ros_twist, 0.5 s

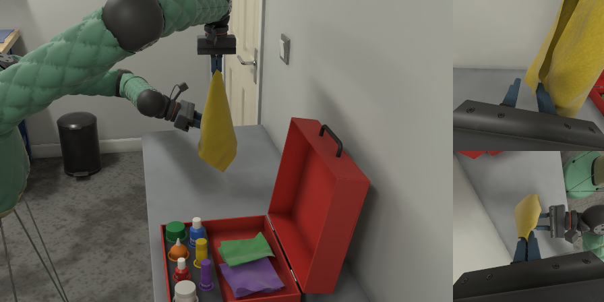R 749 68 351, 0 0 -100, -100 9 0, 2. L 743 97 180, 92 -13 -38, -17 -98 -9, 33. Base. Camera 532 -1376 831, 15 88 -45, 99 -17 1

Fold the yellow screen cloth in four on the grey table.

right_twist: {linear: {x: 0.000, y: 0.000, z: 0.000}, angular: {x: 0.00, y: 0.00, z: 0.00}}
right_gripper: {position: 0.000}
left_twist: {linear: {x: 0.000, y: 0.000, z: 0.000}, angular: {x: 0.00, y: 0.00, z: 0.00}}
left_gripper: {position: 0.033}
cmd_vel: {linear: {x: 0.000, y: 0.000}, angular: {z: 0.000}}
